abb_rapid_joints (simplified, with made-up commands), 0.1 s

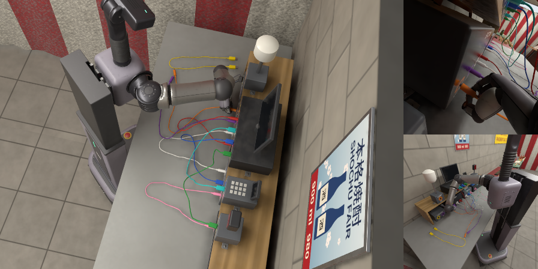R joints 95 31 43 90 84 88 28, 454 -261 25, 30 -33 -90, -75 -66 -1, 0, tips 15 34 88, 16 43 94, 5 39 51, -9 36 47. Torso joints 790. Base. Camera -329 -879 1816, 30 30 -91, 81 -59 7
MoveAbsJ [94.9,30.8,42.7,90.1,83.9,88.1,28.0], v10, fine, tool0;
g_MoveTo 0.0;
Set_thumb [15.2,34.1,88.1];
Set_index [15.7,42.7,93.6];
Set_middle [5.4,39.0,51.3];
Set_ring [-8.6,36.4,46.7];
Set_torso [789.9];
Set_base [0.0,0.0,0.0];

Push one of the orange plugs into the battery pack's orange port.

MoveAbsJ [95.1,30.7,42.6,90.4,83.8,88.4,28.8], v20, fine, tool0;
Set_thumb [19.2,56.2,73.1];
Set_index [22.7,19.7,69.6];
Set_middle [5.4,37.6,52.2];
Set_ring [-8.6,36.2,47.4];
Set_base [-0.1,0.1,0.0];
